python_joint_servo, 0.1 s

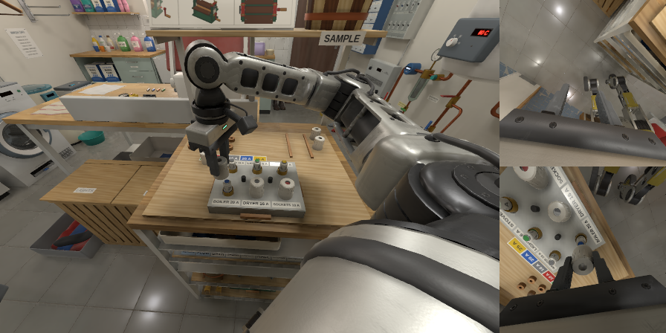R joints 88 51 -73 117 96 -104 -140, 383 -195 141, 1 0 -100, -44 90 0, 36. L joints 115 53 -104 121 -73 88 -132, 363 191 143, 0 0 -100, -32 -95 0, 50. Torso joints 412. Base. Head -40 41. Camera 104 -54 403, 57 -48 -66, -64 -76 0
right.servo_j([1.542, 0.897, -1.275, 2.045, 1.671, -1.817, -2.438])
right.gripper.move(0.036)
left.servo_j([2.015, 0.917, -1.811, 2.109, -1.281, 1.538, -2.311])
left.gripper.move(0.050)
torso.move(0.412)
base.move(0.000, 0.000, 0.000)
head.move(-0.701, 0.722)

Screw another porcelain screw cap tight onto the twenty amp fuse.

right.servo_j([1.514, 0.930, -1.270, 2.084, 1.669, -1.810, -2.669])
right.gripper.move(0.030)
left.servo_j([2.015, 0.918, -1.811, 2.108, -1.281, 1.538, -2.312])
